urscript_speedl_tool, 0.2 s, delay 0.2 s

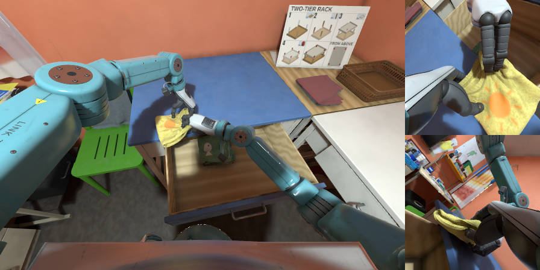R -59 454 354, -55 74 40, -71 -66 25, 2, tips 17 42 122, 21 58 125, 5 58 124. L -99 474 428, -45 88 -15, -87 -47 -14, 34, tips 15 -22 125, 21 -71 126, 4 -71 125. Base. Head 0 55. Camera 1289, 0 82 57, 100 0 0

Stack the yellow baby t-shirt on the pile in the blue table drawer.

speedl(in_tool([0.000, 0.000, 0.000, 0.00, 0.00, 0.00]), a=5) # right
rq_move(255) # right
set_thumb([0.000, 0.000, 0.000]) # right
set_index([0.000, 0.000, 0.000]) # right
set_middle([0.000, 0.000, 0.000]) # right
speedl(in_tool([0.004, -0.007, -0.012, -0.06, -0.01, -0.01]), a=5) # left
rq_move(189) # left
set_thumb([0.000, -0.002, -0.005]) # left
set_index([0.000, -0.007, -0.005]) # left
set_middle([0.000, -0.013, -0.005]) # left
set_base([0.000, 0.000, 0.00])
set_head([0.00, 0.00])
